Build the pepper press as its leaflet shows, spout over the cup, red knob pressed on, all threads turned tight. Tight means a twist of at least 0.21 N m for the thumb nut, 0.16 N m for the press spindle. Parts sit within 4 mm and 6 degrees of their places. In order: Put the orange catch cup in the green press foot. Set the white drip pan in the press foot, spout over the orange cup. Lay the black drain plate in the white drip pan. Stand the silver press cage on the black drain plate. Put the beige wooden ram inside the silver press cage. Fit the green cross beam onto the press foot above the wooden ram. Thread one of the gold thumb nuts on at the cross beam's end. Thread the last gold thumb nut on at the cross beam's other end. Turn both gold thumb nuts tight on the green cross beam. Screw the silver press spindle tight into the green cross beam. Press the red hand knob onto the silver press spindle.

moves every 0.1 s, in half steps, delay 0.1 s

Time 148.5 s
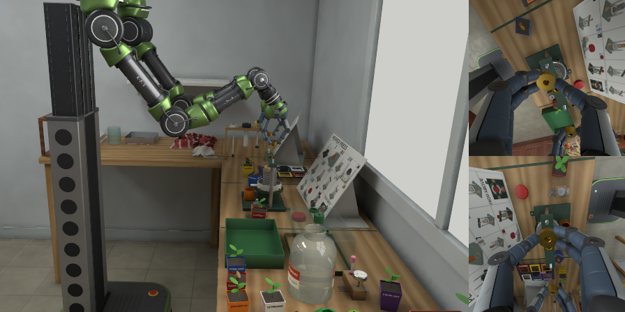C516 R542588635500600500400500498021t500480646i512518647m488519646e448567614 L541587674500600500590500456021t500520645i512481647m488482647e448567698

R497438500e506442500 L497438500e506440500
R497440500e506442500 L497440500e506442500
R497442500e503442500 L497442500e504442499
R497442500e503442500 L497444500e503442500
R497446500e503442500 L497446500e503442500
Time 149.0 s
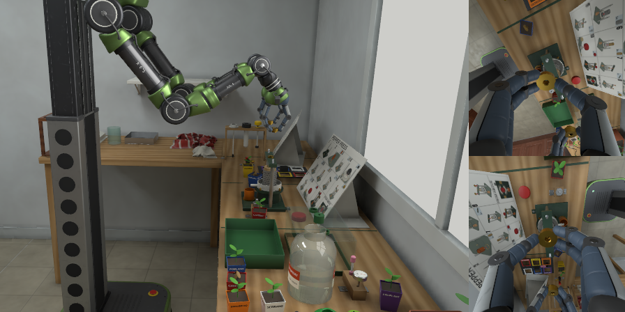C516 R542575635500600500400500498021t500480646i512518647m488519646e448556614 L541575674500600500590500456021t500520645i512481647m488482647e449555698

R497446500e503442500 L497446500e503442500
R497448500e501444499 L497448500e503442500
R497458500e499446499 L497458500e500446500
R497474500 L497474500
hold
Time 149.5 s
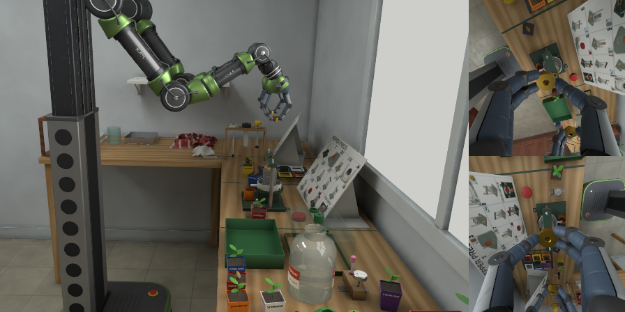C516 R542565635500600500400500498021t500480646i512518647m488519646e448545614 L541565674500600500590500456021t500520645i512481647m488482647e448545698

R497494500 L497494500
hold
hold
R500518500500502500500 L499518501
R500542500 L497542500
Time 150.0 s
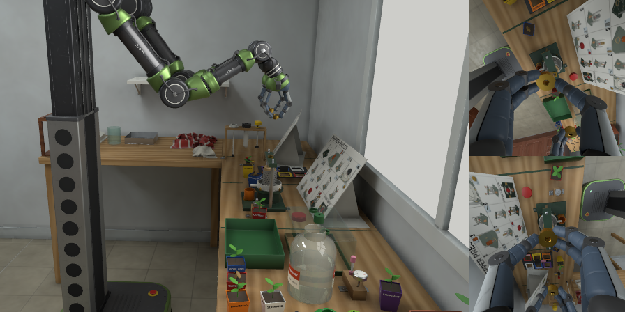C516 R542565635500600500400500498021t500480646i512518647m488519646e447545614 L541565674500600500590500455021t500520645i512481647m488482647e448544698

R499572499 L497572500
R499592499501502499500 L500592500
R499610499 L500610500499502499500
R500616500501504499500 L500618500
R499610501 L497610500
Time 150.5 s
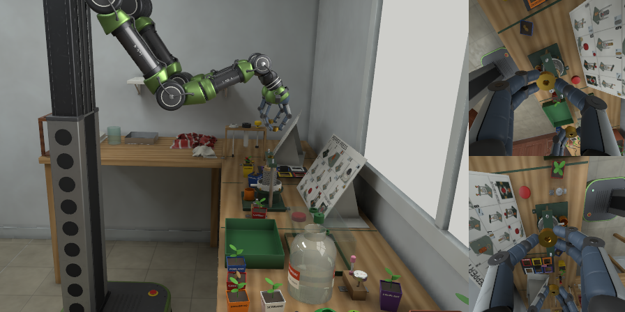C516 R542581634500600500400500499021t500480646i512518647m488519646e443548613 L542581674500600500589500455021t500520645i512481647m488482647e443548699

R497596500 L496596501
R497576500499500499500 L497576500
R497558500 L497558500
R496536501 L497536500
hold
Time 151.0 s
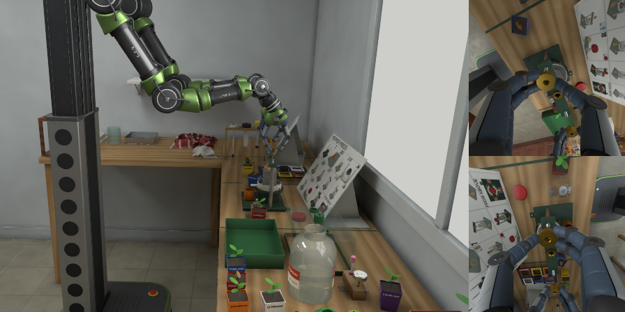C516 R543599635500600500400500500021t500480646i512518647m488519646e441549612 L542599674500600500589500455021t500520645i512481647m488482647e441549700

R497504500
hold
hold
R496508498 L496508498
R496520498 L494520500501500501500
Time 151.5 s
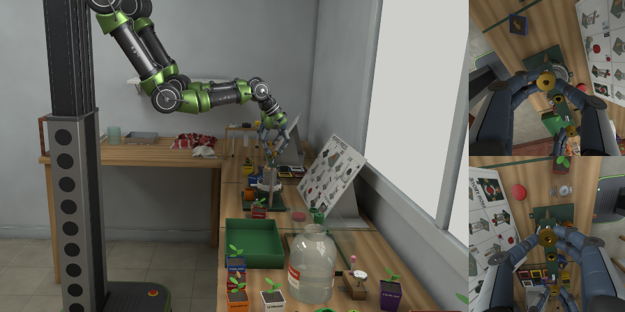C516 R542601635500600500400500500021t500480646i512518647m488519646e441549612 L542601674500600500589500455021t500520645i512481647m488482647e441549700

R496526498 L494524500
R496522498 L497520500
R497516500 L497516500
R497514500 L497514500
R497512500 L497512500
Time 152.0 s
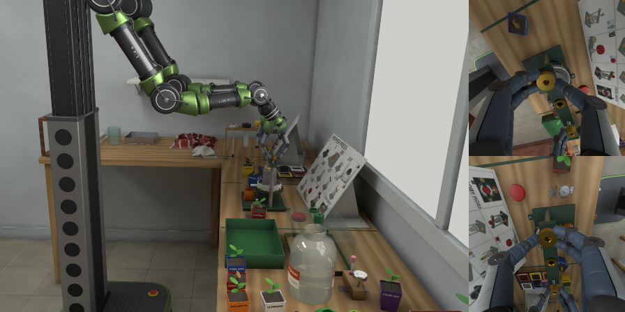C516 R542605634500600500400500500021t500480646i512518647m488519646e440550612 L541605674499600500589501455021t500520645i512481647m488482647e441549700

R497512500 L497512500
hold
hold
hold
L499500499500506500500
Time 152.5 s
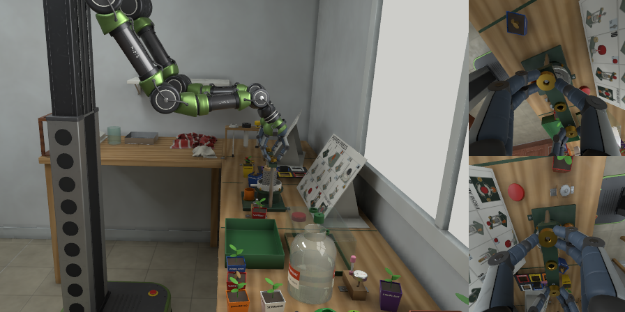C516 R542607634500600500400500500021t500480646i512518647m488519646e440550612 L541607674500600500589501455021t500520645i512482646m488482646e441549700

R500500500 L500500497499514499500
R500498500500506500500 L500500497499528499500
R500498500500514500500 L499500499500546500500
R499498499500530500500 L497500497501580501500
R500500497501550501500 L497500497506612503500
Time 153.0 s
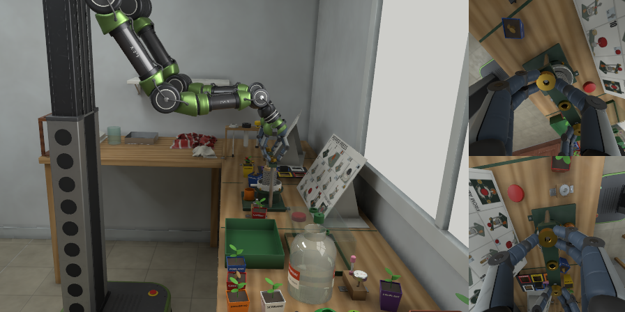C516 R542607634500600500400500507021t500480646i512518647m488519646e441549613 L541607673499600501576501435021t500520645i512481646m488482646e443548701

R499500499503582503500 L497500497507636504500
R499500496503614506500 L496500496511648503500
R499500496505638509500 L496500496513652502500
R497500494507650510500 L494500494514654500500
R497500494511652509500 L493498496513654499500
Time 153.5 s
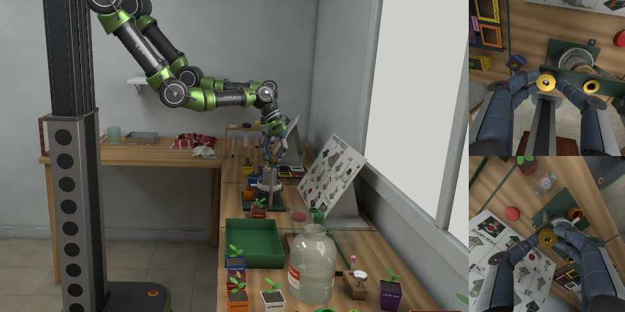C516 R542607634497600505432494573021t500480646i512518647m488519646e449543618 L541607673502600510488510401021t500520645i512481646m488482646e457537700

R496498496513654507500 L493498498509654497500
R494498494513654505500 L493498498506654497500
R494498497510654502500 L493498501501654499500
R493498498506652500500 L494498503501654499500
R494498500503652500500 L494498503500654500500
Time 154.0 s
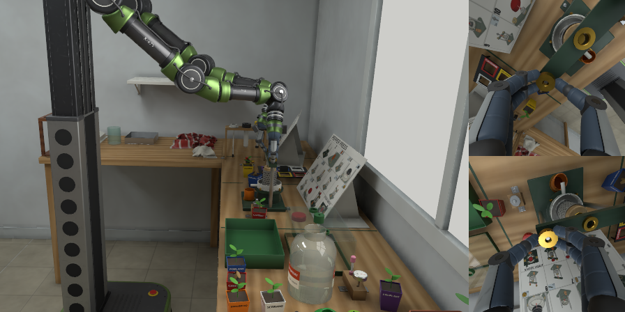C516 R541607634505599513530486594021t500481646i512518647m488519646e463530620 L541607674513599505408514463021t500519645i512481647m488482646e468524695

R494498500501652501500 L496498504501654499500
R494498503501654501500 L497498503503654500500
R494498503501654501500 L497498503503654500500
R494498503503654500500 L500498503503654500500
R497498503503654500500 L500498503501654499500
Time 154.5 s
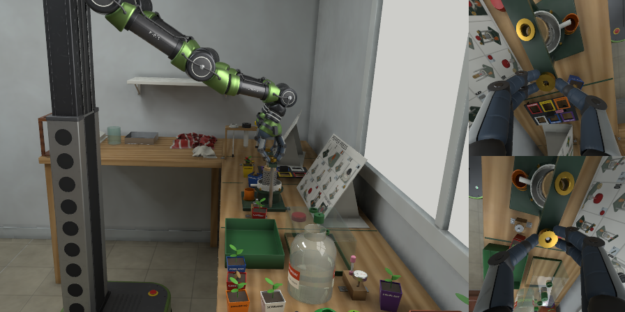C516 R541607635514599501599486510021t500480646i512518647m488519646e470522618 L541607674509599489430514570021t500520645i512481647m488482646e469521690

R497498503503654500500 L500498503503654497500
R500498503503654500500 L500498500502654496500
R500498503503656497500i500493498m500493497 L500498500502654496500
R500498503503656497500 L501498499502656496500
R501498501503656497500 L501498499502656496500
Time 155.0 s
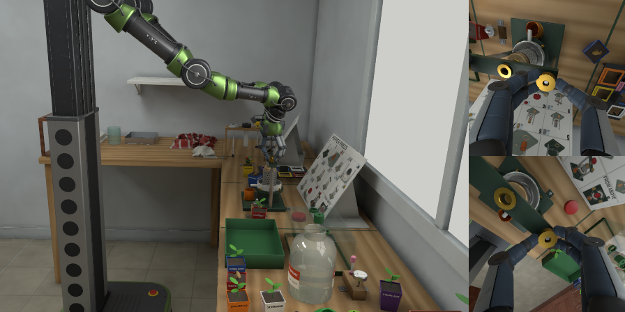C516 R541607635509599488565485425021t500480646i512518647m488519646e464531613 L541607674496599485516516597021t500520645i512482647m488482646e458534690

R501498501503654497500 L502500496502656496500
R503498500503654497500 L502500496500654494500
R501498499503654497500 L502498496500654494500
R503498497503656497500 L500498494499650496500
R502498496502656496500 L502498496500624494500
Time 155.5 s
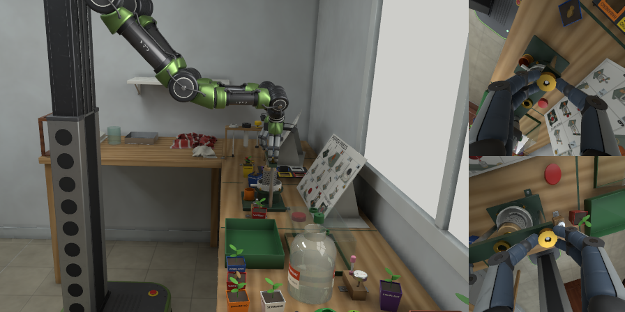C516 R542607635493599486466485407021t500480646i512518647m488518646e454540611 L542607674485599496593516533021t500521645i512482646m488483646e450542694

R502498496502650496500 L500498497499592496500
R503498497500622494500 L500498497499554496500
R501498499500588494500 L500498497499528496500
R501498499502550496500
R500498500500524497500 L499498499499504499500
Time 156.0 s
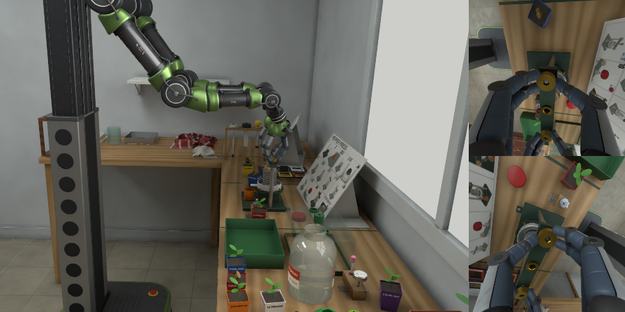C516 R542607635487599495410486459021t500480646i512517647m488518646e449544612 L542607674486599502599514492021t500520645i512482647m488482646e448544696

Rt500507498i500496499m500496499
hold
Ri500495498
Ri500494498 Li500508497
R499500499t500503499i500497499m500497499 L499500499t500497499i500504498m500503499
Rt500499500i500499500m500499500 Lt500500499i500500501m500501500
R499502499500498500500t500498500i500501500m500501500 Lt500502500i500499500m500499500
R497502500500496500500t500497500i500503500m500503500 L499500499500498500500t500503500i500497500m500497500
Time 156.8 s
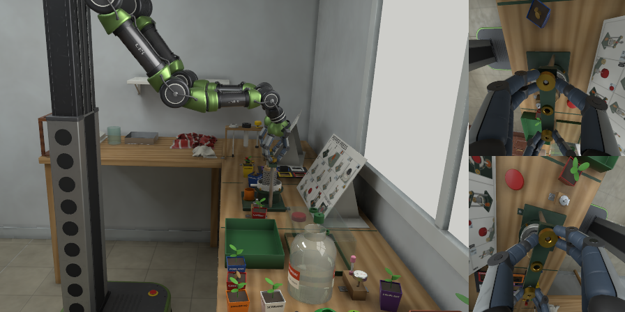C516 R542607635487599495409486462023t500479646i512519648m488520646e449544612 L542607674486599501599514491023t500521644i512480647m488481647e448544696

R497500500500492500500t500496500i500504500m500504500 Lt500504501i500496500m500496500
R499496501500486500500t500494500i500508500m500507500 L499496501500496500500t500505501i500494500m500493500
R496492501500462500500i500506499m500505500 L499492501500492500500
R494490503500422500500m500502500 L497490503500488500500
R493488501500386500500t500499500i500501499 L496490501500464500500
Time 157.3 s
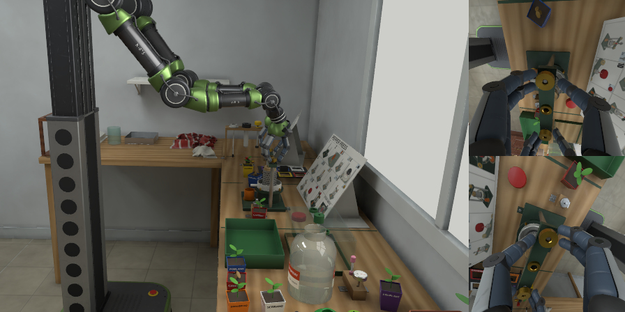C516 R542607635489599491422486439037t500472646i512527647m488526646e449544612 L542607674486599500599514497035t500527645i512474647m488474647e448544696

R494490503500364500500 L494490503500428500500t500501500
R494490503501354499500 L496492504501392501500
R496492504501352499500 L496496504501370501500
R494496503503350500500 L498496504501358499500
R496496501503350500500 L498496504501352499500
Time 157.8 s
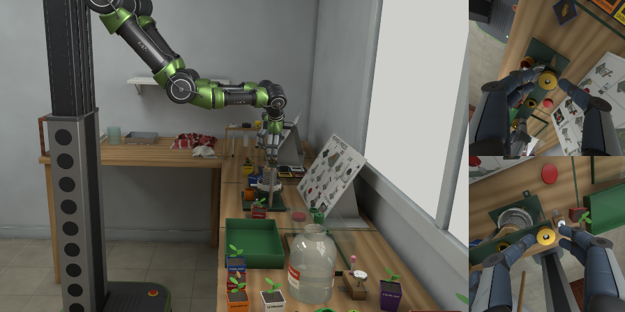C516 R541606635500599485500485401037t500472646i512526646m488526646e456539611 L541606674488599491579515559037t500527645i512473647m488473647e451541693

R494496500503352500500 L496496504501352499500
R493496498503352500500 L494496503503352500500
R492496500501352501500 L494498503503352500500
R493496498501352501500 L493496501503350500500
R493496498499352501500 L493496501501350501500
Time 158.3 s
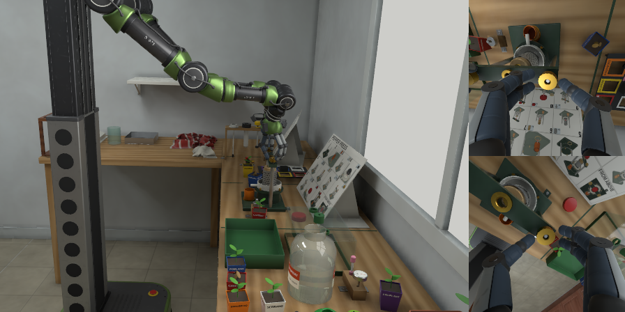C516 R542606634513599493585485449037t500472646i512526646m488526646e466528614 L541606674502599485490515598037t500527645i512473647m488473647e460532690

R493496498499352501500 L493496501501352501500
R492496497499352501500 L493496501501352501500
R493496496499352501500 L490496501501352501500
R494496497499350501500 L490496501501352501500
R496496496499350501500 L490496498500352503500
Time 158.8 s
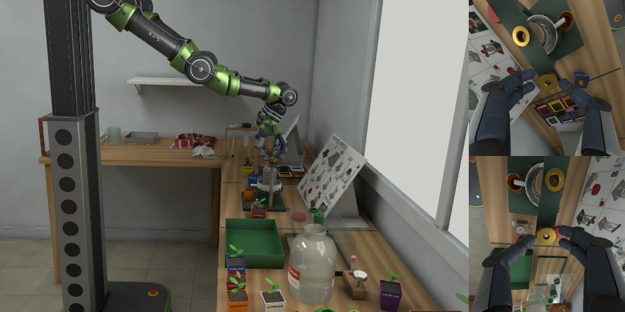C516 R542606634513599507587485547037t500472646i512526646m488526646e468524618 L541606673513599494410515542037t500527645i512473647m488473647e469522691

R496496496499350501500 L492496497500352503500
R497498497499352501500 L494494497499350501500
R499498496497352500500 L494496497499352501500
R500498497499352499500 L494496497499352501500
R499498499499352499500 L496496498499352501500
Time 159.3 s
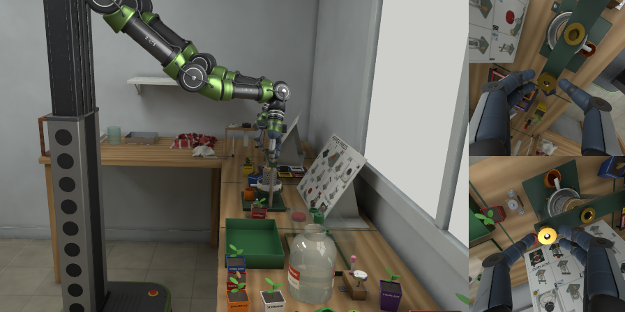C516 R542606634501599515505485599037t500472646i512526646m488526646e460533619 L541606673512599508418515445037t500527645i512473647m488473647e466527695

R500496500499352499500 L497496497499352501500
R500496500499352499500 L497498497499350501500
R500498500499352499500 L500498497499350501500
R500498500499352499500 L501498499499352501500
R500498503500356497500 L501498499499352499500
